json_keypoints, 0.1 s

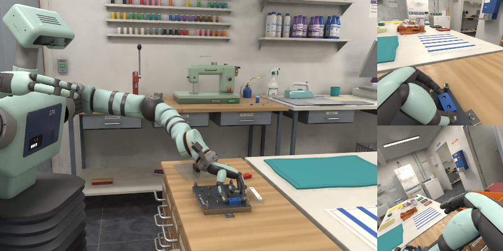R 350 -309 331, 54 78 -30, 84 -54 10, 81, tips 13 -10 103, 18 89 104, 3 90 105. L 693 -72 29, 22 -67 -71, -95 -32 1, 20, tips 12 -16 105, 13 -60 105, 5 -37 60. Base. Camera 687 -917 411, -14 97 -22, 99 14 2
{"right": {"points": [285.0, -402.7, 367.1, 308.2, -281.4, 326.1, 392.2, -335.8, 336.0], "thumb": [12.6, -10.3, 103.3], "index": [17.8, 89.0, 104.3], "middle": [3.4, 89.6, 105.3]}, "left": {"points": [667.3, 8.4, 113.9, 674.5, -78.4, 28.9, 712.4, -65.7, 28.6], "thumb": [12.4, -16.0, 104.6], "index": [12.6, -60.4, 105.1], "middle": [5.4, -36.7, 60.1]}, "base": [0.0, 0.0, 0.000]}

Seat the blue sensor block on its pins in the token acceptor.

{"right": {"points": [285.0, -402.8, 367.1, 308.1, -281.6, 326.0, 392.2, -336.0, 336.0]}, "left": {"points": [667.4, 8.2, 114.2, 675.7, -78.2, 29.2, 711.4, -66.3, 28.9], "thumb": [12.5, -17.6, 104.4], "index": [12.6, -59.4, 105.1], "middle": [5.3, -36.7, 60.4]}, "base": [0.0, -0.2, 0.000]}
